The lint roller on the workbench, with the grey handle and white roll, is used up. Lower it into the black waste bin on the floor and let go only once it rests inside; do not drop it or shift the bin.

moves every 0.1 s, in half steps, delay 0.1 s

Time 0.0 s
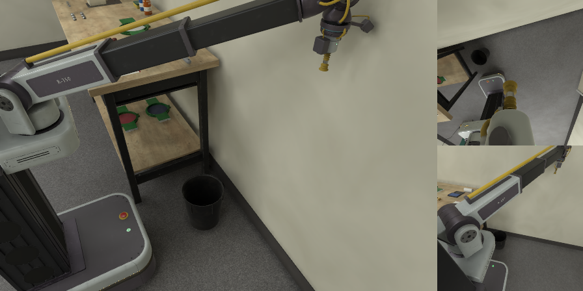C542 R571592431500600500548500412040e547552433

hold
R491502515
R476504537500504500500
R458508568500506500500
R443510591500508500500
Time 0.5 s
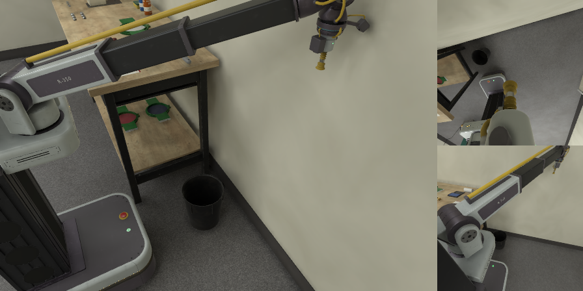C542 R569593435500600500547500412040e546553436

R434514606500508500500
R431514611500510500500
R432514610500510500500
R432514610500510500500
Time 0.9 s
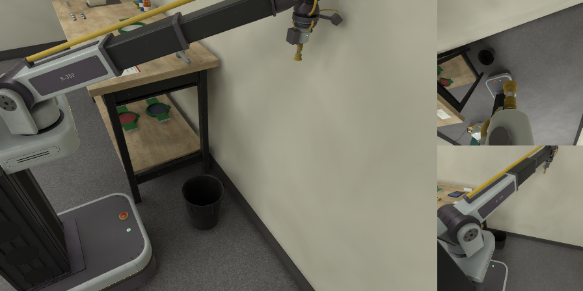C542 R558595452500600500543500410040e535555452

R431514608500510500500
R431516608501510502500
R431516608501510502500
R432516610500510500500
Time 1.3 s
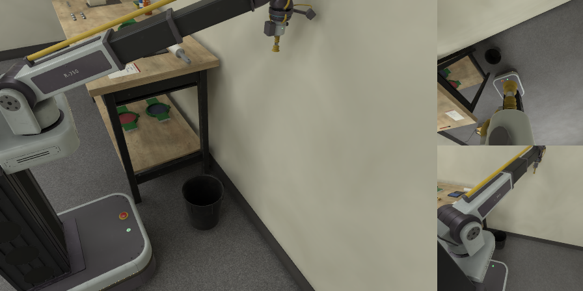C542 R544598475500600500536500407040e522558470

R434514609500510500500
R434514609502510499500
R432516610503510500500
R431518608500510500500
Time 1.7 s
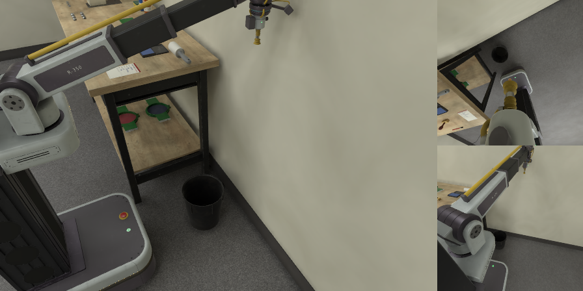C542 R532601496500600500530500405040e510561488

R431518608500510500500
R434516609500510500500
R434516609501510502500
R432518610501510502500
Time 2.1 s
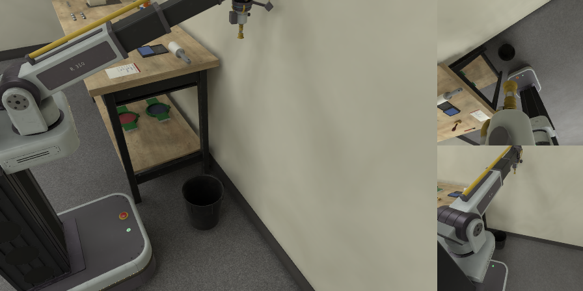C542 R520604514501600500524499403040e498564506

R432518607501510502500
R432518607500512500500
R432518610500512500500
R432518610500512500500
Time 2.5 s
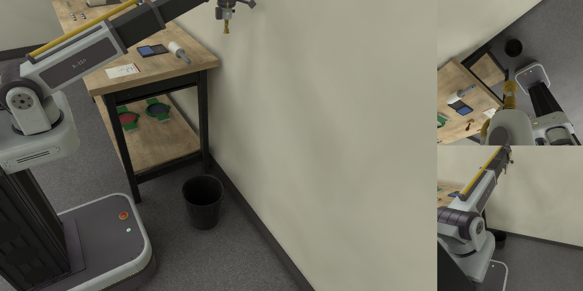C542 R508607534500600500517500402040e487567523

R432518607502510499500
R432520607502510499500
R432522607501512502500
R434522609501512502500
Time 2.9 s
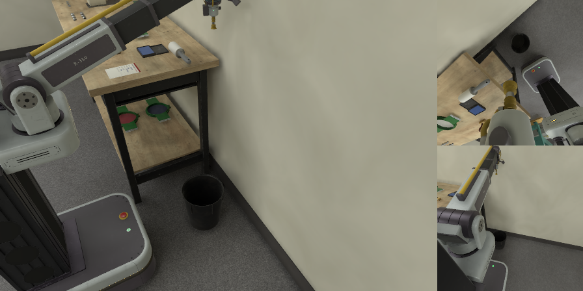C542 R495611555501600500510500401040e476570541

R434522609501512502500
R432522610500512500500
R432522607500512500500
R434524609500512500500
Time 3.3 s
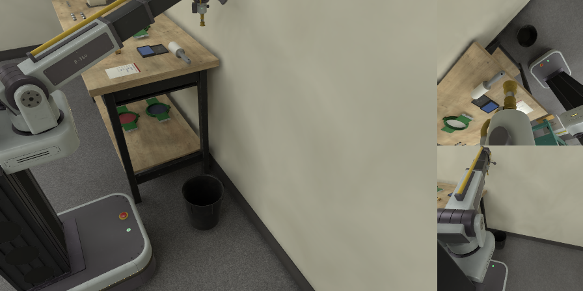C542 R481616578500600499501499400040e465574559

R432526607503514500500
R432526607501514502500
R432528607500514500500
R435530607500514500500
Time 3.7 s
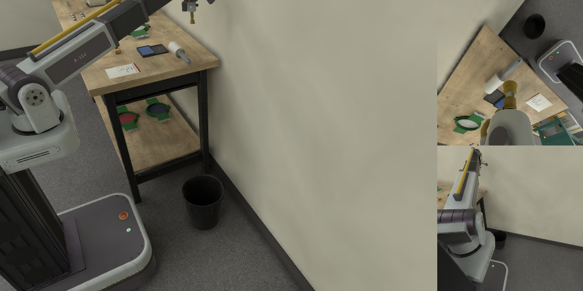C542 R469620598500600500493500400040e455578577

R435534607500514500500
R436534604501514502500
R434540603501516502500
R436544602502518499500
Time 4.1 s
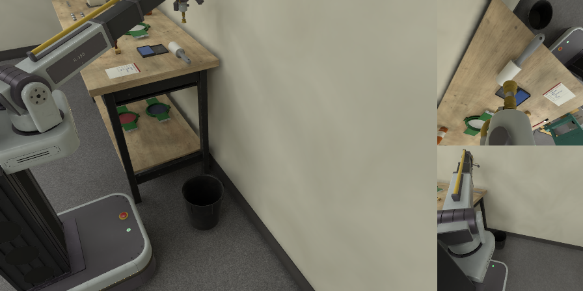C542 R457627618500600500483499401040e445583595

R444546590502516499500
R454548574500514500500
R468544549501512502500
R480538532501510502500
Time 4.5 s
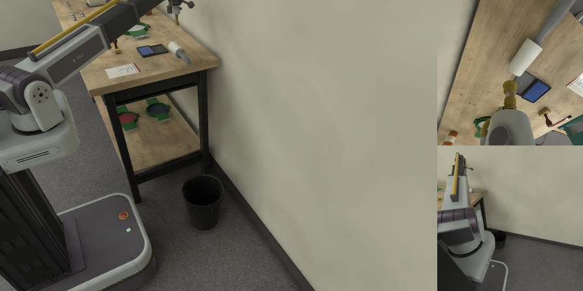C542 R448634633500600500474500403040e436590611

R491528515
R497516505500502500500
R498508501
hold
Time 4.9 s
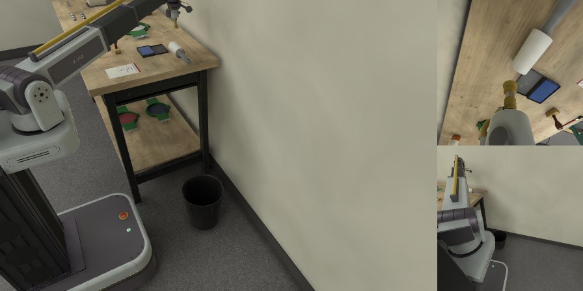C542 R445640637500600500470500405040e434595615

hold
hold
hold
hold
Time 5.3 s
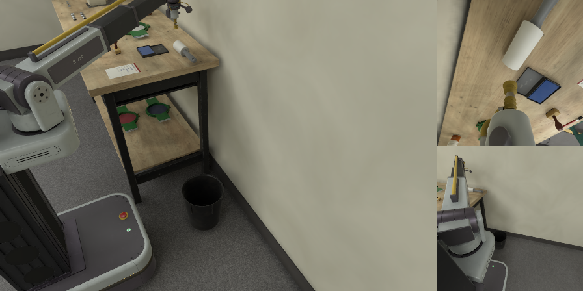C542 R445641637500600500470500405040e433596615

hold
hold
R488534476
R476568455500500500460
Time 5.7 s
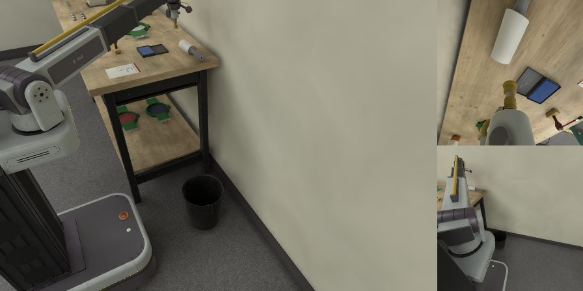C542 R445641637500600500470500405040e433596615

R474586452
R484572471
R494550489
R499528496
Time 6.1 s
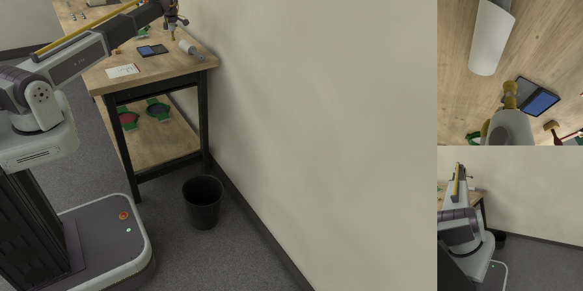C542 R441655630500600500470500405000e430607608

R499512498
hold
hold
R500496500
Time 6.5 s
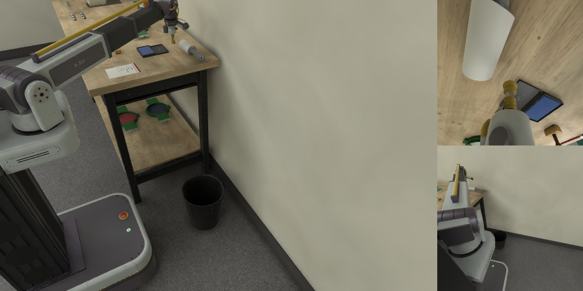C542 R441658630500600500470500405000e429611607

R502486499
R502474499
R500450500
R500432500
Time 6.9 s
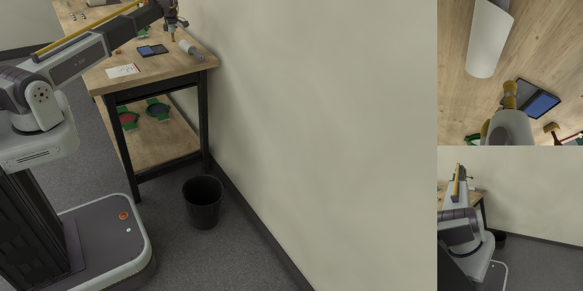C542 R441655630500600500470500405000e429609607

R500420500
R500426500
R500446500
R500470500
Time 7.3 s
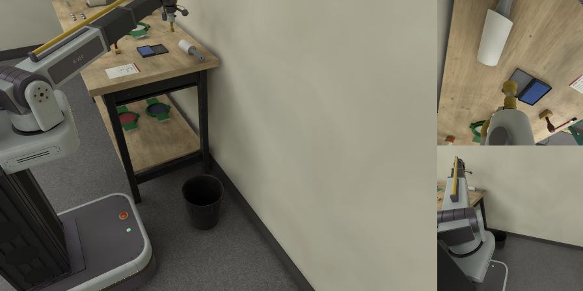C542 R441641630500600500470500405000e429597608

R500486500
hold
hold
hold
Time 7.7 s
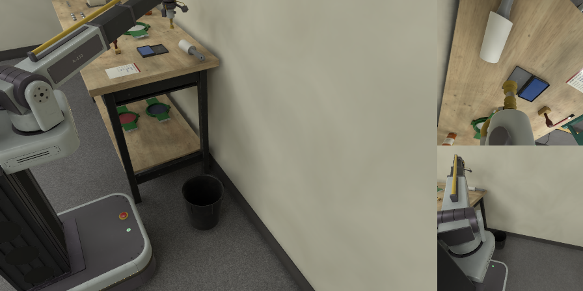C542 R441638630500600500470500405000e429593608

R523510512500500500540
R543520524
R561532533
R558534533
R543532524
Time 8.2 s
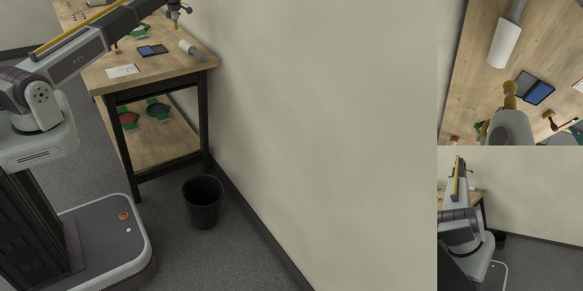C542 R446640632500600500470500405040e435596611

R528530516
R514520507
R507512502
hold
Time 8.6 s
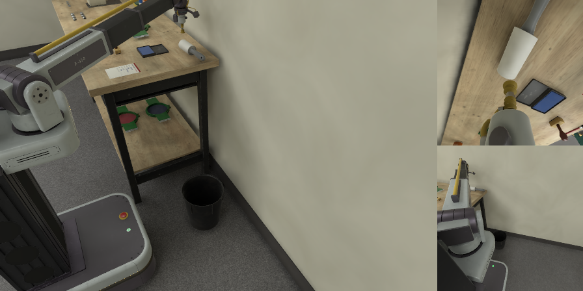C542 R454647637500600500470500405040e441601615

R500502500
hold
hold
R502522499
R500540497500500500460
